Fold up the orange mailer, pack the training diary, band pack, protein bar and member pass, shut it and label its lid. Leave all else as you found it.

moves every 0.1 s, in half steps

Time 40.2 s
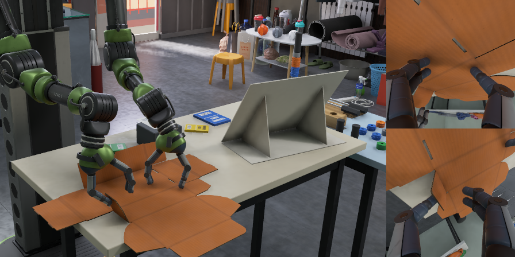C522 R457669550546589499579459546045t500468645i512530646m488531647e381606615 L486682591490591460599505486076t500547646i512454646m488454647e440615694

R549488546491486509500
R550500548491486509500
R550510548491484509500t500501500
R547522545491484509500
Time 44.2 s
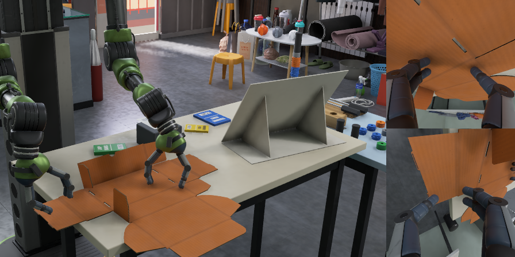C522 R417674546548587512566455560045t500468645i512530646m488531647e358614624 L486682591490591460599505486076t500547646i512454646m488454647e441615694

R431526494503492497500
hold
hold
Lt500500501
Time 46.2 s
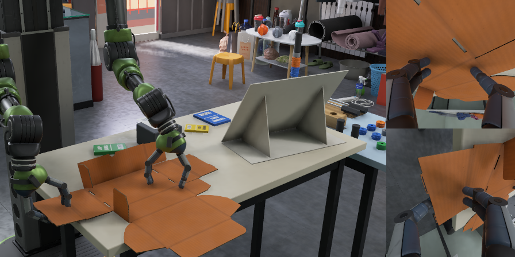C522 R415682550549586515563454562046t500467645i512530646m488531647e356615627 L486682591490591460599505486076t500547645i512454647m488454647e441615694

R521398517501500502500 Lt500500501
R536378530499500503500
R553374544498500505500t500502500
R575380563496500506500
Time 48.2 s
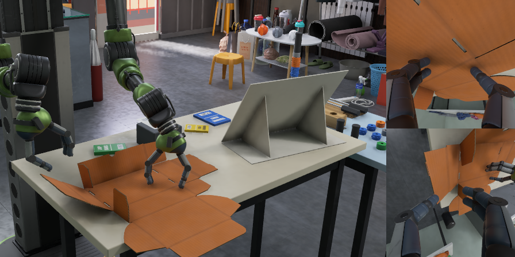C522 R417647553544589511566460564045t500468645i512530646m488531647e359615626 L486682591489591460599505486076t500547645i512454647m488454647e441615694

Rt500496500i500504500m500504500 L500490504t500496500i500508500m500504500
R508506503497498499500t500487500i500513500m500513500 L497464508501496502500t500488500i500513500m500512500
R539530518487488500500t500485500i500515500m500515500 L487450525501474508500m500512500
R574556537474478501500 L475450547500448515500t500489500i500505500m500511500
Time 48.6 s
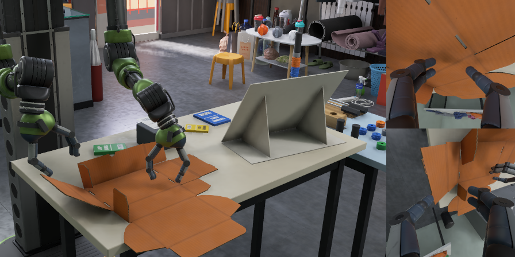C522 R421650553544589509564462567070t500456646i512542647m488543647e358615627 L485677593490591460599508494055t500537645i512465647m488465647e440616695

R601578553468472501500 L464460565500430520500t500495500i500505500m500505500
R612586559466472502500 L462462566498422521500t500499500i500501500m500501500
R618590556468474501500 L462462561495420522500t500490498i500509499m500508499
R619592554469474503500 L464462556493420523500t500498500i500502500m500502500
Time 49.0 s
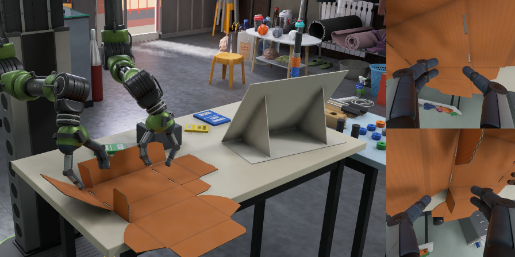C522 R440664563541591499552478583076t500453645i512546646m488546647e359616633 L479670604498589455591520537042t500529645i512470646m488471646e436617703

R619592554467472504500 L465462553491420524500t500493499i500506499m500506499
R609588551465470505500 L465462553489422525500t500503501i500498500m500498500
R577576540473478503500 L465462553487422525500
R539562522 L467460552485422524500
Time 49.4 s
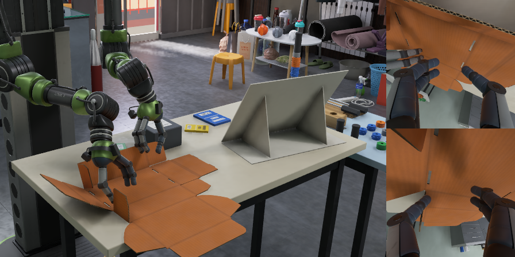C522 R456678570539591490540493592076t500453645i512546646m488546647e366615634 L474665611507587451565533568042t500530645i512471646m488471646e433618709

R512546508 L468460550483422525500
R498534501 L469462547479424527500
R498520501 L471466546477426528500
L475474547476426530500
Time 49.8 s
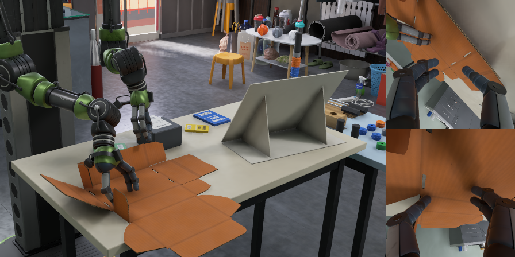C522 R458682570540591488538495592076t500453645i512546646m488546647e367614633 L468657621519582446518552584045t500531646i512469646m488470646e431618717

L484490547477428532500
Ri500500501 L495512546481432535500
L510552546493444534500
Ri500500502 L526590543504460533500
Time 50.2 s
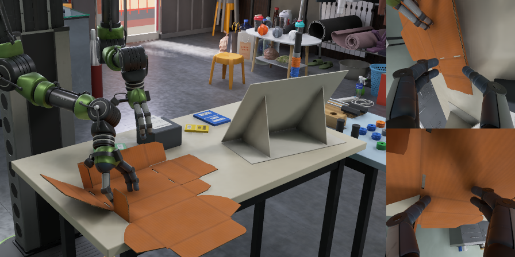C522 R458682570540591488538495592076t500453645i512546646m488546647e368614633 L467661629525581447476558577045t500531646i512469646m488470646e428617724

L542618538513474529500
Rt500500501 L548624533517482523500
L537590523513490514500
L519546513
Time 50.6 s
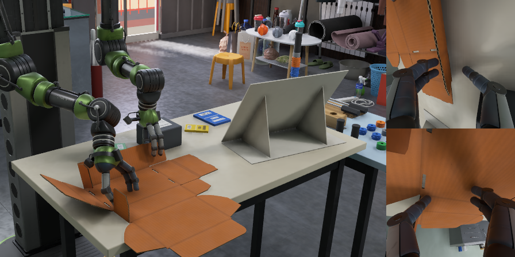C522 R458682570540591488538495592076t500453646i512546646m488546647e367615633 L474680634518588455461548578045t500531646i512469646m488470646e428618720

hold
L501502502
hold
L502502499501502502500t500502500
L507498497494518511500
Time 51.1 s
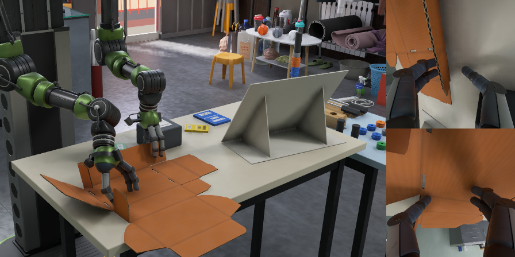C522 R458682570540591488538495592076t500453646i512546646m488546647e368615633 L474680635518588456461548579043t500530645i512469646m488470646e428618720

L515494495488534521500t500503500
L523490492483548530500
L525490493482552532500
Rt500499500 L530488493480556533500
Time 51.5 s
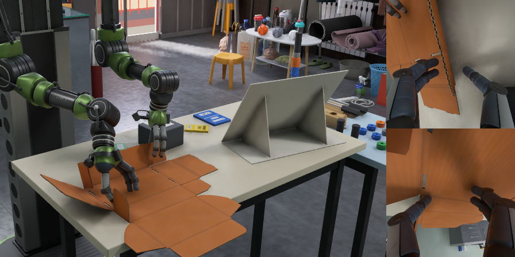C522 R457682570541591488538495592075t500454646i512547647m488546647e368615633 L476679633495585448471549582046t500532645i512469646m488470646e431618715

L532488492479558531500
Rt500498500 L537478481470564516500
L540468471461566502500t500501501
Rt500498500i500499501 L534468465463564501500
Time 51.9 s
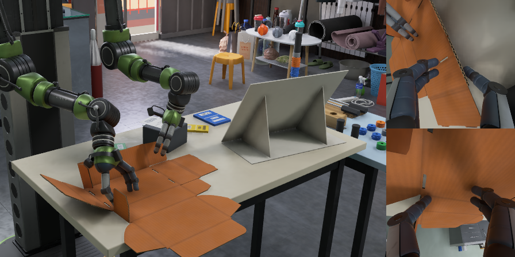C522 R457682570541591488538495592075t500454645i512547647m488546647e367615633 L480676630468575442493559580046t500532645i512469646m488470646e438617708

Rt500498500 L522472461472560511500
Rt500498500 L512478459482556519500t500499500
L504480456485554524500t500498499
L498482446482550532500t500497499
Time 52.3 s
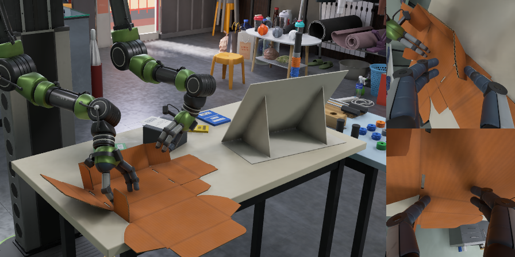C522 R458682571540591489538495592076t500452645i512545646m488546647e368615633 L483671624443563447513571569048t500534646i512469646m488470646e449615699

L485482439479546540500t500496499
Rt500500501 L469486437483532536500
Ri500501502 L454492442
L438502456498506510500t500497500
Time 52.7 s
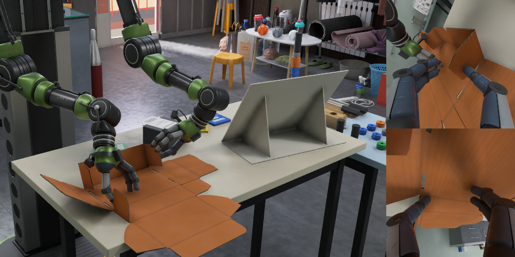C522 R458682570540591488538495592076t500453645i512546646m488546647e367615633 L478669613422544456512580559046t500532645i512469646m488470646e460608686

L428508471t500497500
Ri500501501 L429514488
L436518499
Rt500499500 L457514502
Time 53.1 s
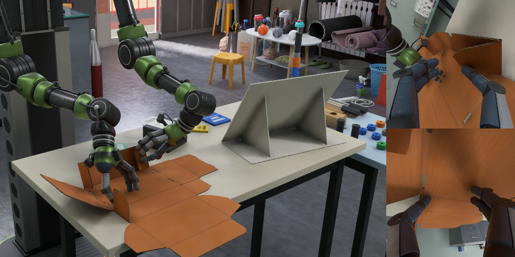C522 R458682570540591488538495592076t500453646i512546647m488546647e367615633 L467670610421543457512580559043t500530645i512469646m488470646e455610687

Ri500501501 Lt500501500
L494504501
hold
Lt500502500
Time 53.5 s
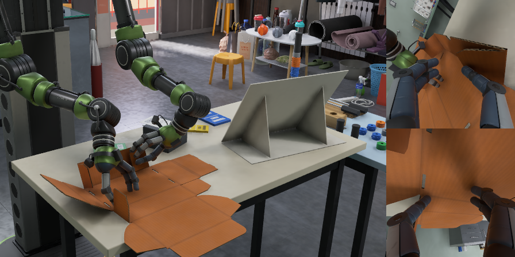C522 R458682570540591488538495592076t500453646i512546647m488546647e367615633 L464671610421543457511580559043t500530645i512469646m488470646e453611688

hold
Lt500502500
Lt500502500
hold
Ri500502501
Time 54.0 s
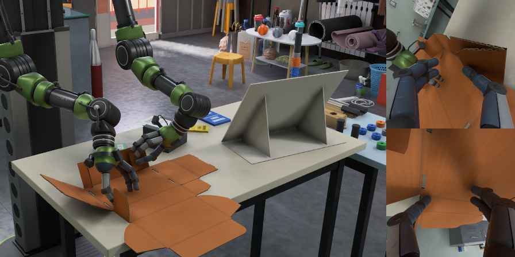C522 R458682570540591488538495592076t500453646i512546647m488546647e367615633 L464672610421543457511580559045t500531645i512469646m488470646e453611688

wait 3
Lt500502501
L499500498
hold
hold
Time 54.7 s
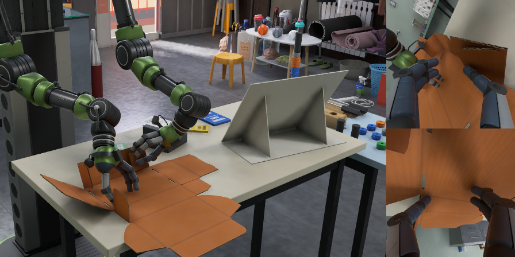C522 R458682570540591488538495592076t500453645i512546647m488546647e367615633 L464672610421543457511580559046t500533646i512469646m488470646e453611688

L521492497
Ri500502500 L542484496t500499500
L564482501
L571486512
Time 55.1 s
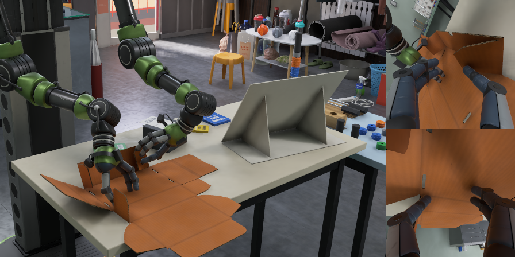C522 R458682570540591488538495592076t500453645i512546646m488546647e367615633 L470670610421543457511580559046t500532646i512469646m488470646e457610686

L570492528501498497500
Rt500498500i500501501 L564494539500498496500
L558490540500498496500
L559484528501498493500
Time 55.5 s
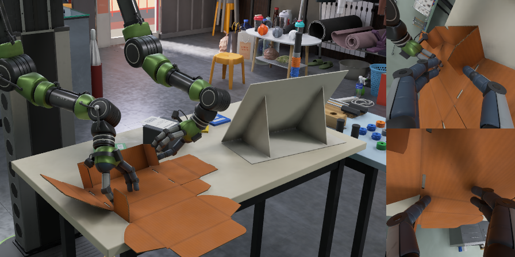C522 R458682570540591488538495592076t500453645i512546646m488546647e367615633 L481668615422544456512580559045t500532646i512469646m488470646e462608687

Ri500501502 L563490502511490480500
L568504476521478464500
Ri500502502 L578518454529470452500
L587528441528464446500
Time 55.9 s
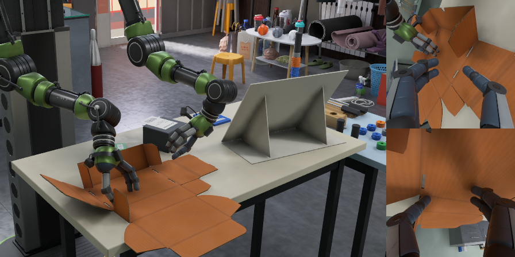C522 R458682570540591489538495592076t500452645i512546646m488546647e367615633 L493669613435560454518571568045t500532646i512469646m488470646e464607685

L596532435525462445500
Rt500499501 L595534433523458444500
L586532439518456443500
L573530447515458447500
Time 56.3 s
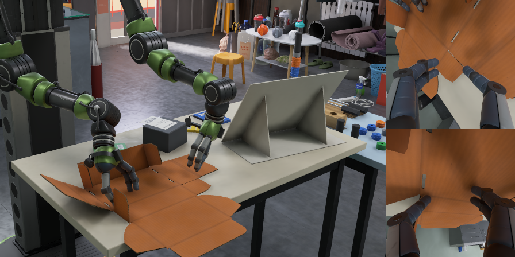C522 R458682570540591488538495592076t500453646i512546647m488546647e367615633 L510675603470583453521554582045t500532646i512469646m488470646e466602677

L546528466509470461500
L522528481
Ri500502501 L505526496
L499520498
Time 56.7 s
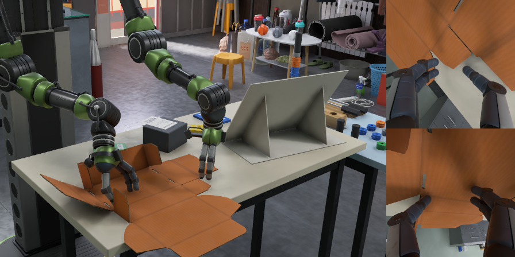C522 R458682570540591488538495592076t500453646i512546647m488546647e367615633 L517679598490588454518547586045t500532646i512469646m488470646e466601673

L500512500
hold
Lt500502500
Rt500499500
Lt500503500
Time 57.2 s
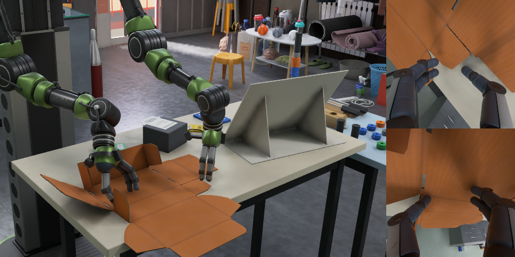C522 R458682570540591488538495592076t500453646i512546647m488546647e368614633 L517681599491589454518547587043t500529645i512469646m488470646e466600673

hold
Ri500503501 L496504495t500504501
L492504493t500505501
L486504489
L481504487t500504501
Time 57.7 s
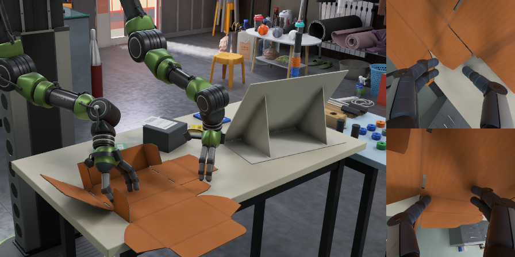C522 R458682570540591488538495592076t500453646i512546647m488546647e367615633 L516680598491589454518547587044t500531645i512469646m488470646e466600672

Rt500498500 L481504487
L482504490t500504501
Lt500503501
L492506497t500503501
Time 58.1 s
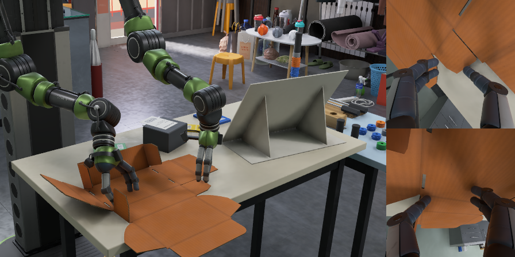C522 R458682570540591488538495592076t500453645i512546647m488546647e367615633 L514680596491589454519547587046t500533645i512469646m488470646e465600672

Lt500502501
Ri500503500
Rt500499500 Lt500501501
hold
L493504499
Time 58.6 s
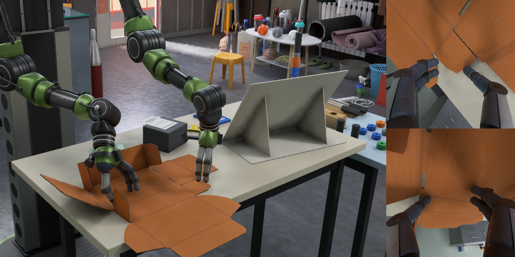C522 R458682570540591488538495592076t500453645i512546646m488546647e368615633 L514680596491589454519546587046t500533645i512469646m488470646e465600672

Ri500503501 L492500497t500500501
L492496497
L490494498t500499501
Ri500503502 L490486498
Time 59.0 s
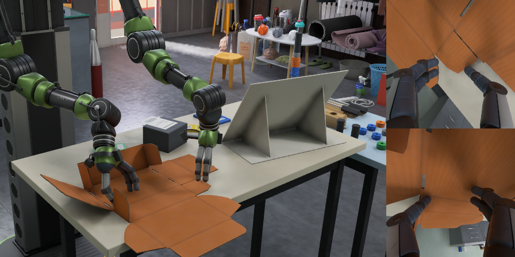C522 R458682570540591488538495592076t500453645i512546646m488546647e367615633 L514679595491589454519546587049t500536647i512469646m488470646e464601672

L490478498t500496500
L489468494t500494499
L485462491t500493499
L478458486t500492498
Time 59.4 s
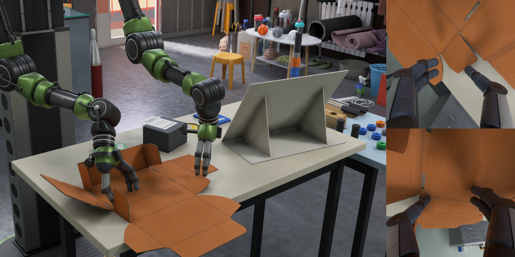C522 R458682570540591489538495592076t500452645i512546646m488546647e367615633 L513674595491589454519546587049t500536647i512469646m488470646e463602673

L474458481t500492498
L470462476t500491498
Rt500500501 L469470475
Ri500505501 L475482478t500492499
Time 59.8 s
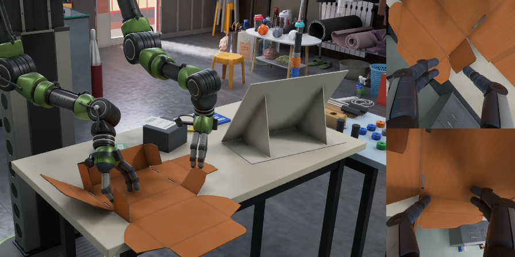C522 R458682571540591489538495592076t500452645i512545647m488546647e367615633 L510667593492589455519546587046t500533645i512469646m488470646e462602672

hold
hold
hold
hold
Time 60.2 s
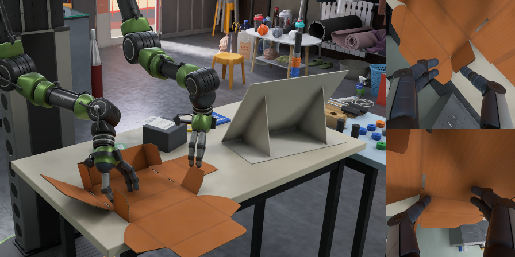C522 R458682570540591488538495592076t500453646i512546647m488546647e368614633 L509665591491589455518546587041t500527644i512469646m488470646e461602671

Lt500499501
Lt500504501
L502496505t500505501
Rt500498500 L520488520
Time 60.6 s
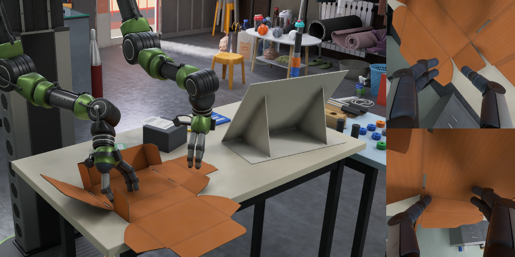C522 R457682570540591488538495592075t500454646i512547647m488546647e367615633 L508666591491588454518547586043t500530645i512469646m488470646e461602672

L539494533
Rt500498500 L553536544t500501500
Rt500498500i500503501 L548580542t500501500
Rt500498500 L528594527
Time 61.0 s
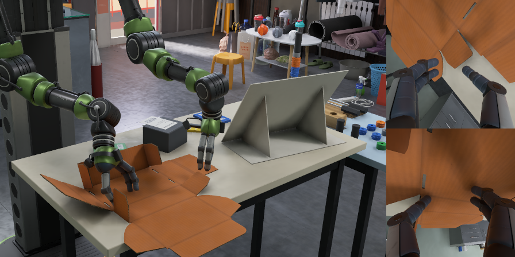C522 R458682570540591488538495592076t500453645i512546647m488546647e367615633 L516673598490588454518547586045t500531646i512469646m488470646e464602674

L504572505
Rt500498500 L482534484
L470504476501504497500
L467484475501520493500
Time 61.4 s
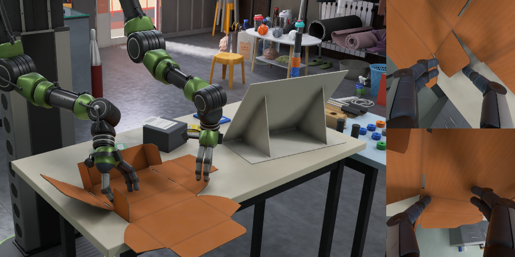C522 R458682570540591488538495592076t500453645i512546647m488546647e367615633 L514679596490588454520547586045t500531646i512469646m488470646e465601672

L468474482503536488500
L467470486504546485500
L467466486504546485500
L465462481503536488500
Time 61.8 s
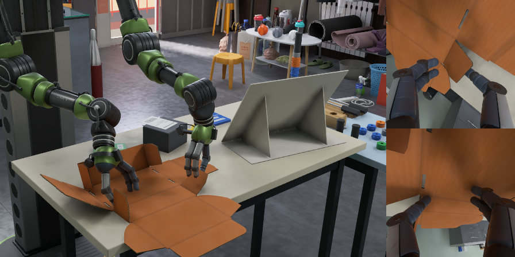C522 R458682570540591489538495592076t500453645i512546647m488546647e367615633 L508674593487590459544542579045t500532646i512469646m488470646e461602672

L462462474504526489500
L456466467507520490500
L450472463507518490500
L447482460507516490500
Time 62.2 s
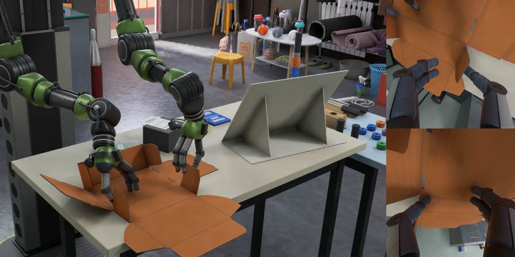C522 R458682570540591489538495592076t500453645i512546647m488546647e367615633 L501668588487592464556537574046t500533646i512469646m488470646e457603670

Rt500498501 L446494459507516490500
L446506459507516490500t500498499
L449516460505518491500
L450528463505518491500
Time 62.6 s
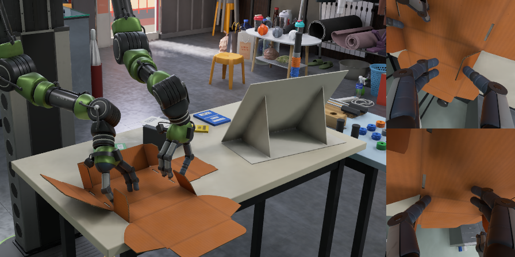C522 R458682570540591488538495592076t500453646i512546647m488546647e367615633 L492670581489594469566530569045t500532645i512469646m488470646e453601665

L455538468504518494500
Rt500498500 L464546475495518504500
L473544484490516511500t500499500
L488530492490510511500
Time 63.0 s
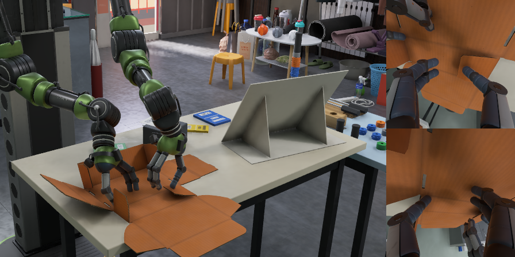C522 R458682570540591488538495592076t500453646i512546647m488546647e367615633 L485677576484593468572533561045t500531645i512469646m488470646e452599662

L495514498t500499501
L499504498496502502500
hold
Rt500497500 L500500500
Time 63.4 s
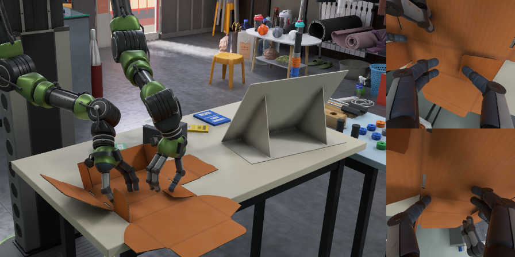C522 R458682570540591488538495592076t500453646i512546647m488546647e367615633 L485678576482592466572536560044t500530646i512469646m488470646e452599662

hold
Lt500501500
L501496502502498499500
L510480507509492491500
L518464511512486488500t500501500
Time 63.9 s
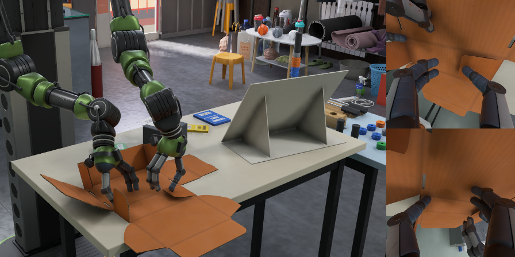C522 R458682570540591488538495592076t500453645i512546647m488546647e367615633 L486677576484593467572534561044t500531646i512469646m488470646e452599662

L529456520509482491500t500501500
L538458526503482501500t500501500
L547466536496482506500
L550470539495484509500
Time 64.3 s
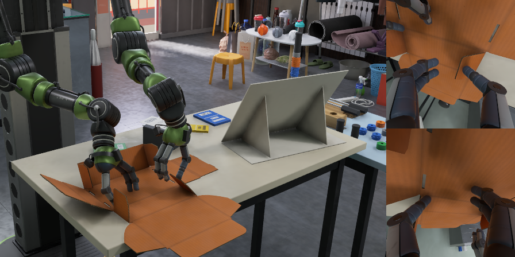C522 R458682570540591488538495592076t500453645i512546647m488546647e367615633 L491670581489594469565530569045t500532646i512469646m488470646e453600664

L551472540
L548470548500502504500
L541474571504524505500
L538484597507544506500
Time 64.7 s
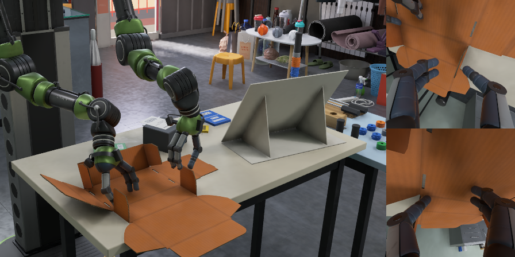C522 R458682570540591488538495592076t500453645i512546647m488546647e367615633 L500665589486594468564533569045t500532646i512469646m488470646e455603671

L535504616510554507500
L534520623509554509500
L532532624507552510500
L532538624506550513500
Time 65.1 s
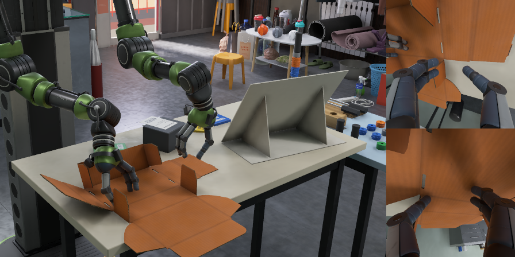C522 R458682570540591488538495592076t500453645i512546647m488546647e367615633 L504666607474594477579534550045t500532646i512469646m488470646e455609683

L529542623504550514500
L530544620502552514500
L530546614499556518500
L527544598498554519500
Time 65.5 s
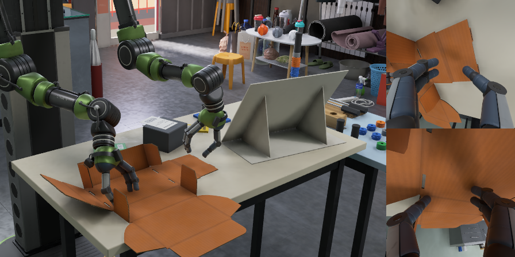C522 R458682570540591488538495592076t500453645i512546647m488546647e367615633 L509673628461591489588540525045t500532646i512469646m488470646e455612692

L516540563
L507534530498518505500
L501526506
L498518501
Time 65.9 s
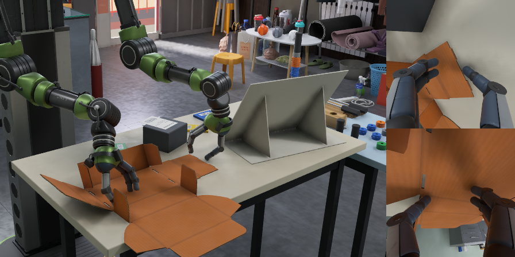C522 R458682570540591488538495592076t500453645i512546647m488546647e367615633 L512680639453588496588547506045t500532646i512469646m488470646e456612694

hold
hold
Ri500505500
hold
